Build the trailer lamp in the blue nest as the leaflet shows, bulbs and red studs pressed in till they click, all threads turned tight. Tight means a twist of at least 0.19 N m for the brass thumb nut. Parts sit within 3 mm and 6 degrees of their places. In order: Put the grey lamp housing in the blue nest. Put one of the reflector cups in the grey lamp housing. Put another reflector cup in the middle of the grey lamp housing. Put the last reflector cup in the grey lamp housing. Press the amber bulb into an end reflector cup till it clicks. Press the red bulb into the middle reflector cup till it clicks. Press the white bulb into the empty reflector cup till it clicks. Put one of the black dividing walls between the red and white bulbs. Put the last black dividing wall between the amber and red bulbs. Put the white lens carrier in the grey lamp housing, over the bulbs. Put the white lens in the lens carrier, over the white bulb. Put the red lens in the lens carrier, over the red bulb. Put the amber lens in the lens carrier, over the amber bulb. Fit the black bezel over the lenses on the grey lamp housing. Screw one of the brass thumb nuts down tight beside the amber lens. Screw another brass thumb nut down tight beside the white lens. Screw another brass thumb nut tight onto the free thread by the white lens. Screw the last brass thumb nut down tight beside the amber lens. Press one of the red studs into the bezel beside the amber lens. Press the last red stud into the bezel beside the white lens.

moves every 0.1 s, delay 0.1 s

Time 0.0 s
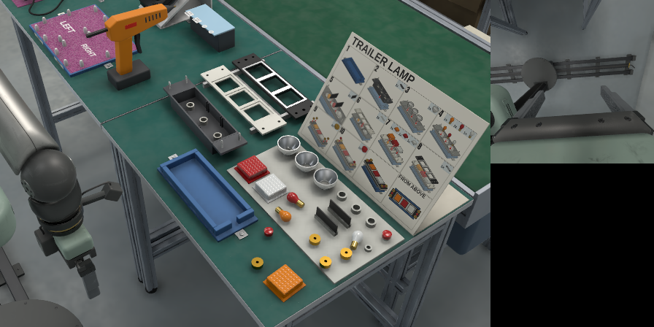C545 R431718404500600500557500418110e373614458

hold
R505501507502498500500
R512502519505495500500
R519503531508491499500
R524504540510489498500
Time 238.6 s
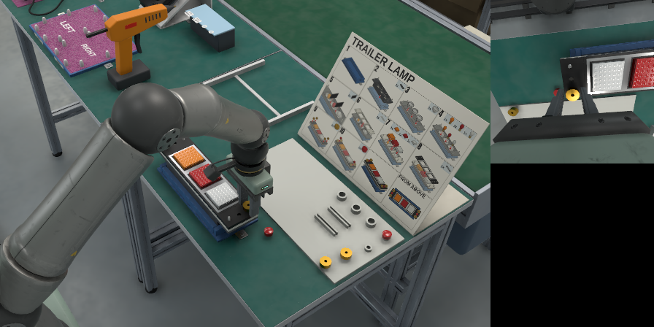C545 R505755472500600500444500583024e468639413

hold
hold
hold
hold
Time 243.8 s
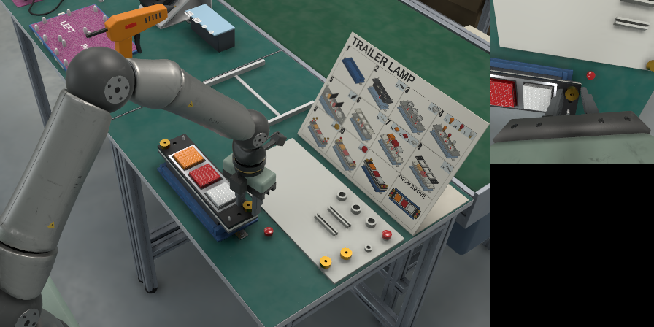C545 R505755472500600500586500449034e450637431

R500500500500450500500
R500500500500450500500
R500500500500450500500e510500490
R500500500500450500500
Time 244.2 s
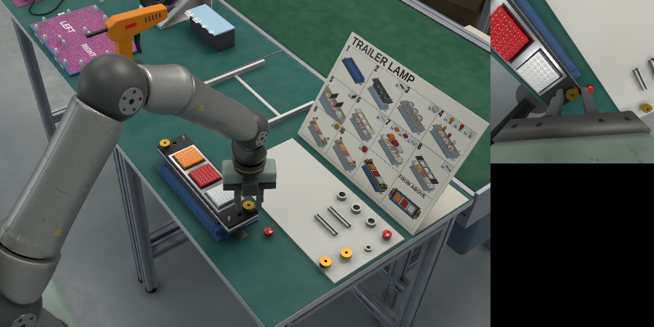C545 R506755472500600500597500524034e455637426

R500500500500450500500
R500499500500451500500
R500500500500451500500
R500500500500454500500
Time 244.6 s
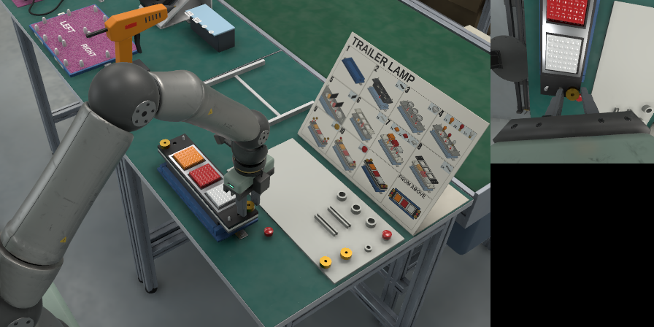C545 R505755472500600500553500585034e461637420

R500500500500471500500
hold
hold
R500500500500500500486
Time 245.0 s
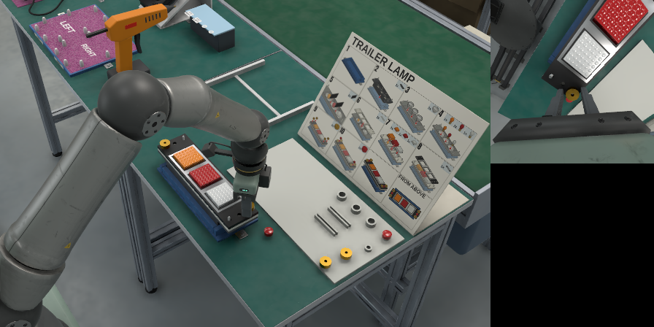C545 R505755472500600500520500598034e462637418

hold
hold
hold
R500500500500501500494
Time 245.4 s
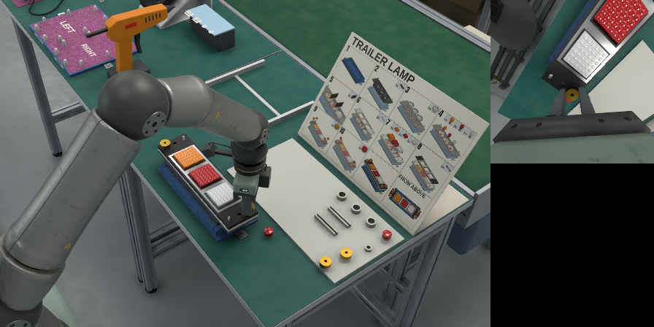C545 R505755472500600500520500598025e462637418

hold
hold
hold
hold
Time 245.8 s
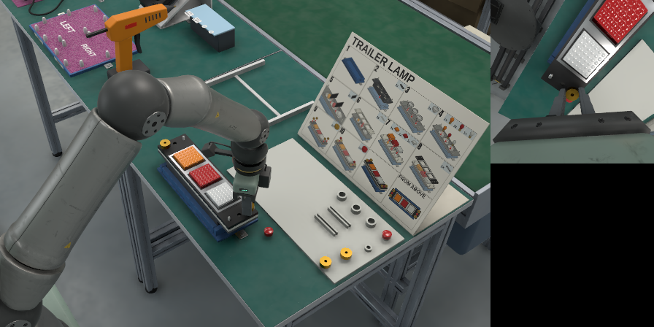C545 R505755472500600500520500598025e462637418

hold
R500500500500521500500
R500500500500542500500
R500500500500549500500
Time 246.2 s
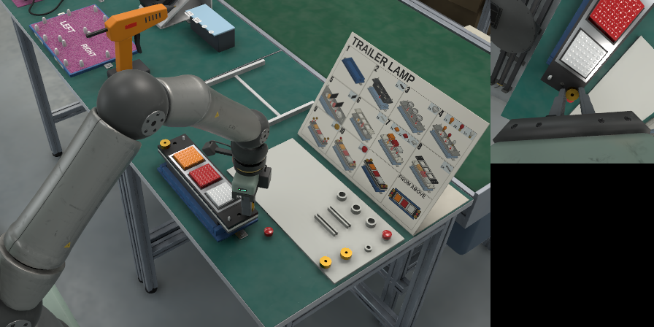C545 R505755472500600500533500594025e462637419

R500500500500549500500e486499514
R500500499500549500500
R500500499500549500500
R500500500500549500500
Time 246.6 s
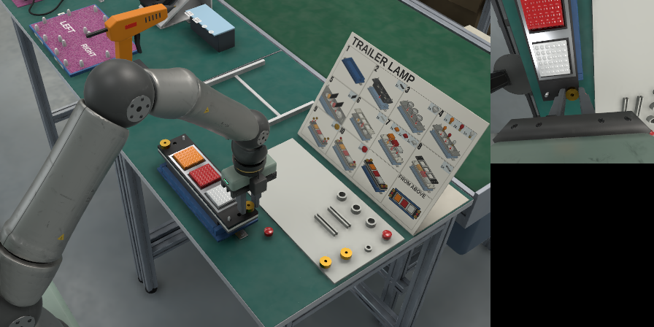C545 R505755472500600500593500537025e455637426

R500500500500549500500
R500500500500549500500
R500500500500549501500
R500500500500549501500
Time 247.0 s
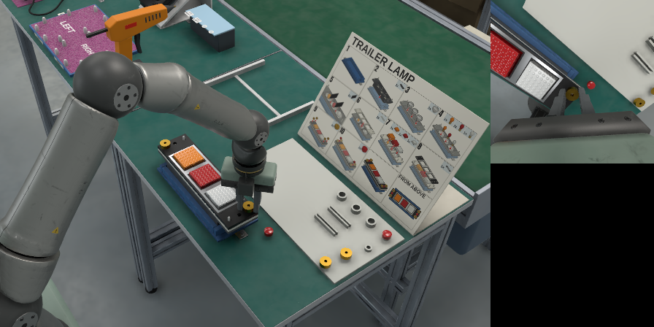C545 R505755472500600501593500462025e450637431

R500501500500549500500e486504515
R500501500500549500500
R500501500499549500500
R500501500499549500500
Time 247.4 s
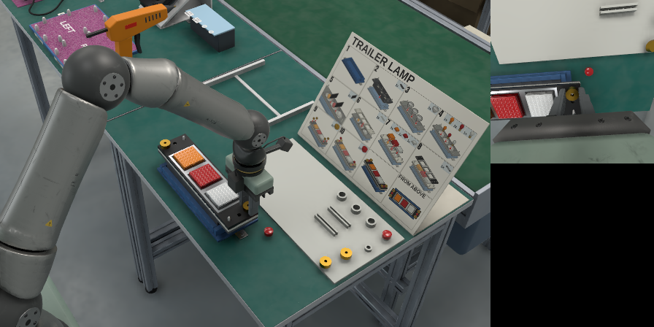C545 R505755472500600501549500413025e446639436

R500501500500549500500
R500501500500549500500
R500501500500549500500
R500501500500549500500
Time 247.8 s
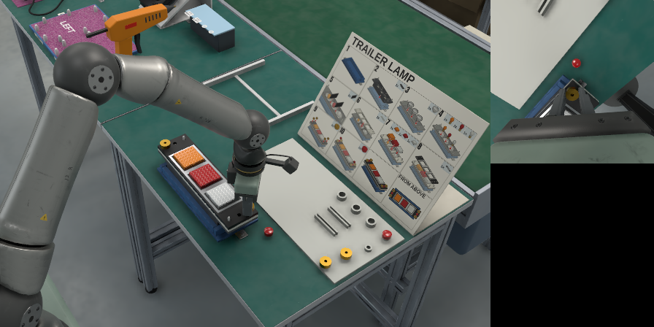C545 R505755472500600500476500403024e441641441

R500501500500550500500e487509515
R500501500500550500500
R500501500499545500500
R500501500500528500500
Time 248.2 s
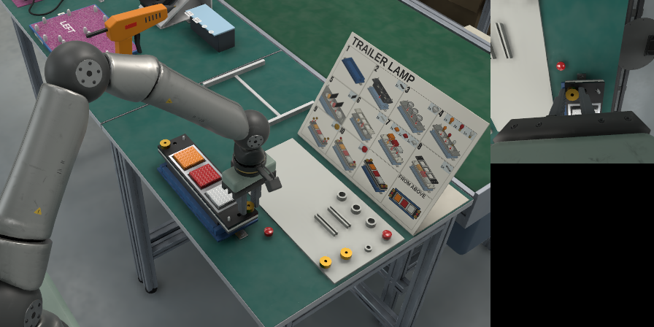C545 R505755472500600500415500447024e436644447

hold
R500500500500501500500
hold
R500501500500503500500
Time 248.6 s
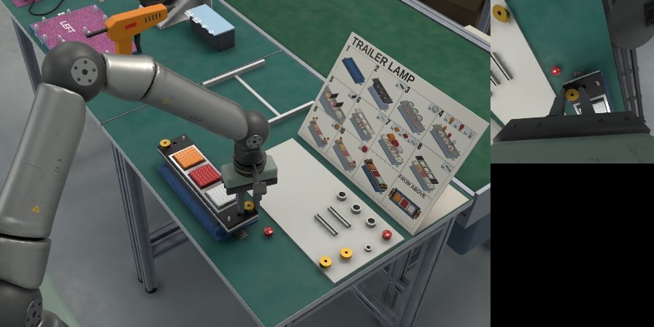C545 R505755472500600500405500470024e434646449

R500501500500521500500
R500501500500537500500
R500501500500527500500
R500501500500510500500
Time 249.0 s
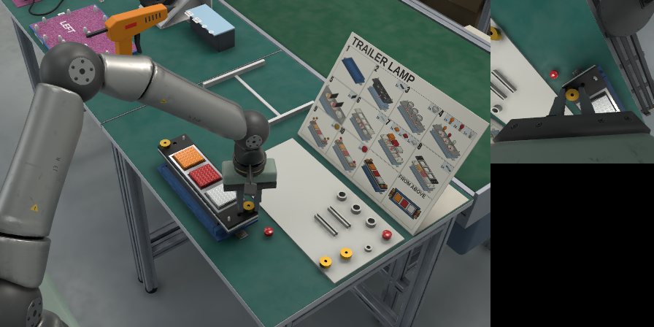C545 R505755472500600500400500499024e432647451

hold
hold
R500501500500516500500
R500501500500529500500e492510510
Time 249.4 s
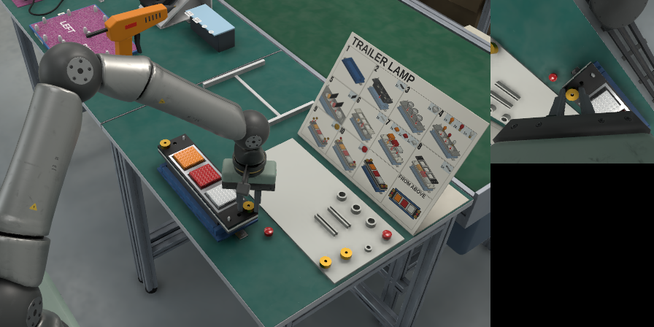C545 R505755472500600500400500507024e432648452

R500501500499522500500
R500501500499508500504
hold
hold
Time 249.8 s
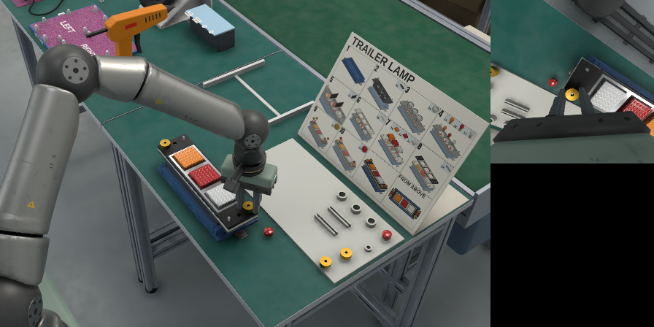C545 R505755472500600500406500534025e429651455

hold
hold
R500500500500500500510
R500500500500500500508
R500500500
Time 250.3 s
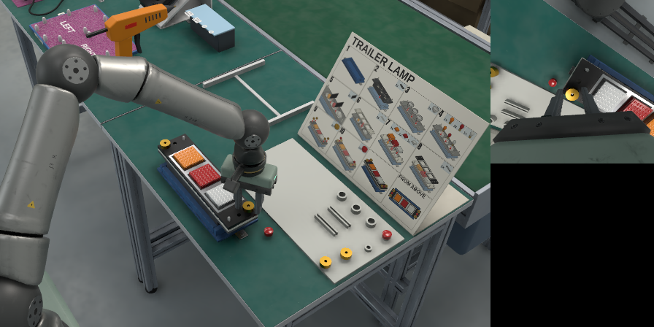C545 R505755472500600500406500534035e429651455

hold
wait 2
R500489500
R501480499500499500500
R504481497500491500500
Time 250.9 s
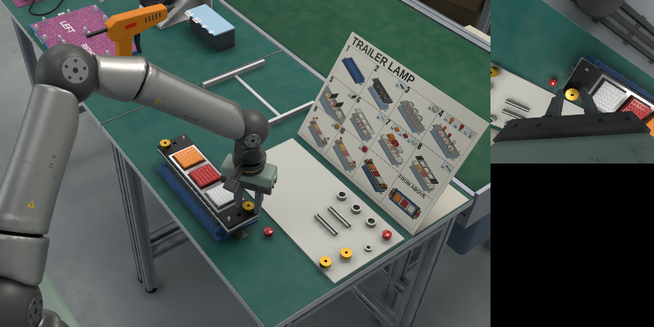C545 R505753472500600500406500534033e429650454

R509488495500481500500
R514493492500471500500
R517496489500465500507
R518499488500462500500
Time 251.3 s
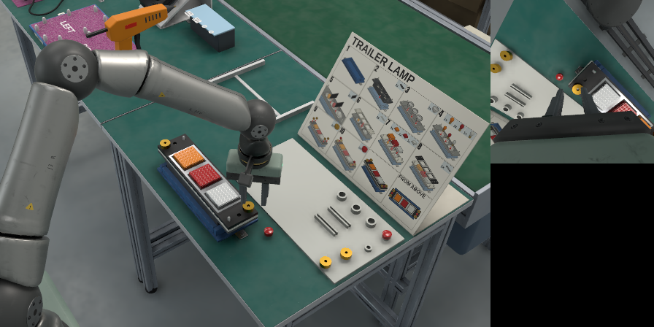C545 R509747470500600500400500507033e432645450

R519500488500460500500
R519501488500459500500
R519502488500460500500
R519502488500460500500e520500488
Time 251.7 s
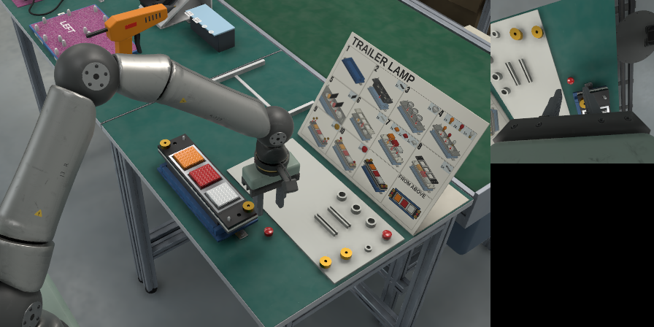C545 R518747464500600500418500442040e444643442

R519503488500460500500e520501489
R519504488500460500500e521501487
R519504488500460500500e521501486
R519504488500460500500e521502486
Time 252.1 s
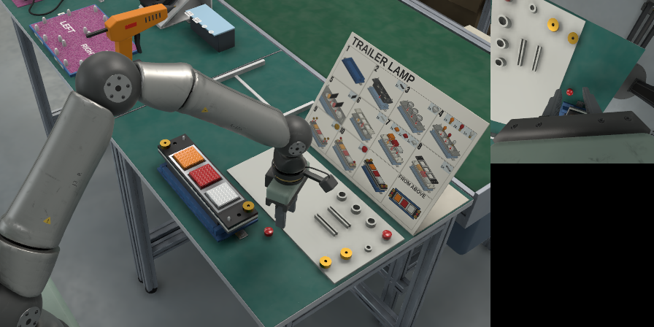C545 R527749458500600500467500406040e453643436

R519505488500460500500e521503486
R519506488500459500500e520504486
R519506488500459500500
R518506488500460500500
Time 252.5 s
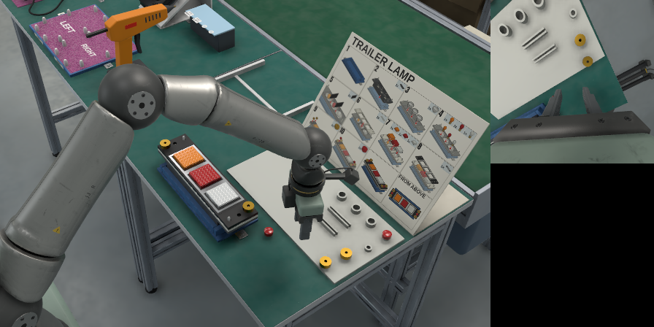C545 R535751452500600500529500404040e463645429

R518507488500462500500
R516508490500466500500
R514509491500470500500
R512508493500475500500
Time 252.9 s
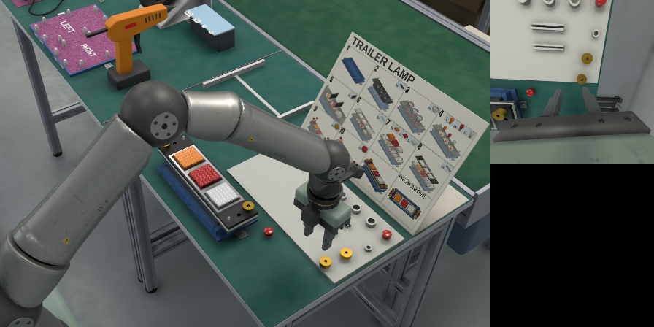C545 R542754448500600500572500430040e469647424

R509507494500481500500
R505507496500488500500
R503507498500493499500
hold
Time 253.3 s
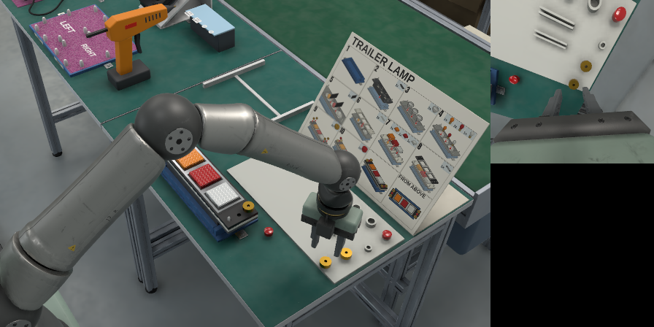C545 R546757445500600500589500455040e474650421

R500501500500499500500
hold
hold
hold
R500510499
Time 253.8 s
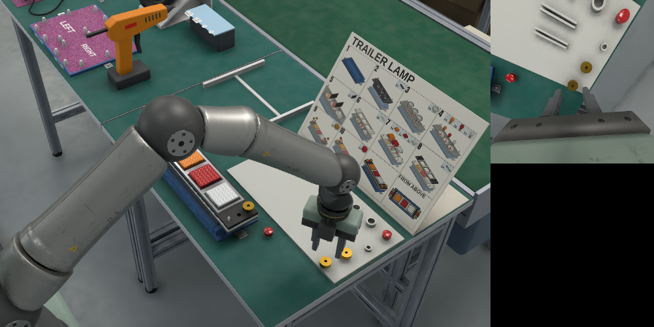C545 R546758445500600500591500458040e474651421

R501519498
R501521499
R500517500
R500514500
